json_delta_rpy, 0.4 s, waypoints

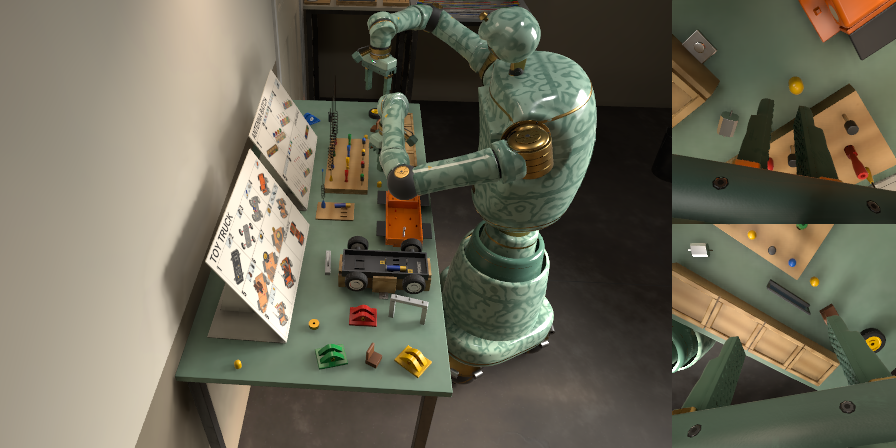R 483 -235 222, 1 -1 -100, 73 -68 1, 71. L 450 -15 73, 7 1 -100, 75 66 6, 19. Base. Camera 486 1338 1017, 6 -75 -66, -100 -8 0

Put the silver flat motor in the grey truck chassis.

{"right": {"position": {"x": 0.2, "y": 0.6, "z": -0.2}, "rotation": {"roll": 0.1, "pitch": 0.0, "yaw": 0.0}}, "left": {"position": {"x": 3.1, "y": -76.6, "z": -24.5}, "rotation": {"roll": -0.5, "pitch": 3.9, "yaw": -7.7}}, "base": {"forward": -0.2, "left": -0.1, "turn_left": -0.1}}
